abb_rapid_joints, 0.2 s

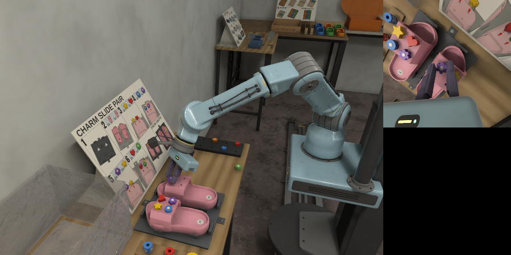R joints -65 49 -38 78 -116 -46 -28, 548 493 95, 30 37 -88, 76 -65 -1, 22. Torso joints 403. Base. Camera 272 1150 673, 26 -82 -50, -95 -30 0
MoveAbsJ [-65.0,48.6,-37.6,78.5,-116.3,-45.9,-28.0], vmax, fine, tool0;
g_MoveTo 21.9;
Set_torso [403.3];
Set_base [0.0,0.0,0.0];

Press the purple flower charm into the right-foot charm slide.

MoveAbsJ [-64.9,49.0,-37.2,78.7,-116.0,-45.2,-28.8], vmax, fine, tool0;
g_MoveTo 0.0;
